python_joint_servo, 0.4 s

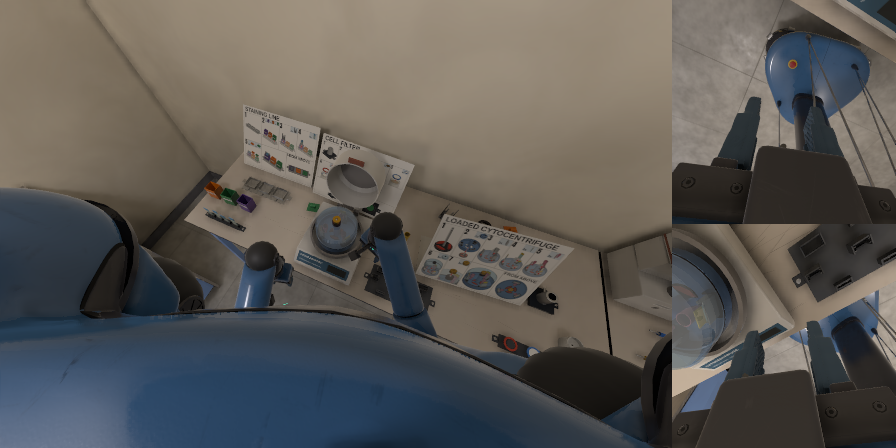R joints -29 -1 118 0 -113 63, 383 -50 237, 6 3 -100, -57 -82 -6, 43. L joints 3 -31 139 0 -108 1, 236 223 221, 0 0 -100, 6 -100 0, 44. Torso joints 828. Base. Camera 93 13 955, 46 10 -88, 20 -98 0
right.servo_j([-0.501, -0.020, 2.061, 0.000, -1.973, 1.108])
right.gripper.move(0.043)
left.servo_j([0.049, -0.547, 2.428, 0.001, -1.886, 0.011])
left.gripper.move(0.044)
torso.move(0.828)
base.move(0.000, 0.000, 0.000)

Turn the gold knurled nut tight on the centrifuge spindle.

right.servo_j([-0.344, -0.278, 2.279, 0.000, -1.972, 0.690])
left.servo_j([0.051, -0.547, 2.428, 0.001, -1.885, 0.010])
